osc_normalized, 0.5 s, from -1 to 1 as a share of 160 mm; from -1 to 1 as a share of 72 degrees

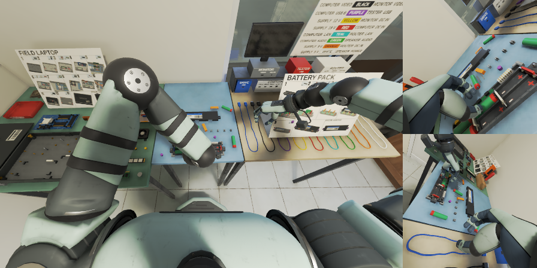R 467 -260 154, -1 1 -100, 50 87 0, 26, tips 12 20 104, 20 59 105, 5 59 105, -8 34 55. L 413 15 54, 14 -2 -99, -99 -9 -14, 22, tips 13 -22 104, 20 -57 105, 5 -57 105, -8 -34 55. Base. Head 0 58. Camera 122 -3 608, 53 0 -85, 0 -100 0

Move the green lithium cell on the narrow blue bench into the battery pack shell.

[0.398, 0.209, -0.179, -0.004, 0.001, -0.403, 0.34, 0.000, 0.000, 0.000, 0.000, 0.000, 0.000, 0.000, 0.000, 0.000, 0.000, 0.000, 0.000, 0.060, 0.420, 0.286, 0.028, 0.010, -0.262, 0.44, 0.000, 0.000, 0.000, 0.000, 0.000, 0.000, 0.000, 0.000, 0.000, 0.000, 0.000, 0.000, 0.000, 0.000, 0.000, 0.000, 0.000]
